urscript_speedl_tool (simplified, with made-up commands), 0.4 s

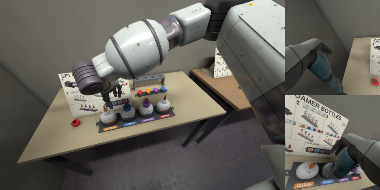R -159 388 368, 1 100 0, 19 0 98, 68, tips 21 14 154, 34 102 155, 9 102 154. L -563 176 257, 0 100 -1, 84 -1 -54, 119, tips 21 14 152, 30 -130 154, 6 -130 154. Base. Head -14 44. Camera 577, 0 69 72, 100 0 0

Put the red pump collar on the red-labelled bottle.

right: speedl(in_tool([0.159, -0.047, 0.006, 0.00, 0.00, -1.05]), a=5)
right: rq_move(108)
right: set_thumb([0.000, 0.000, 0.000])
right: set_index([0.000, 0.000, 0.000])
right: set_middle([0.000, 0.000, 0.000])
left: speedl(in_tool([0.000, 0.000, 0.000, 0.00, 0.00, 0.00]), a=5)
left: rq_move(0)
left: set_thumb([0.000, 0.000, 0.000])
left: set_index([0.000, 0.000, 0.000])
left: set_middle([0.000, 0.000, 0.000])
set_base([0.000, 0.000, 0.000])
set_head([0.00, 0.00])
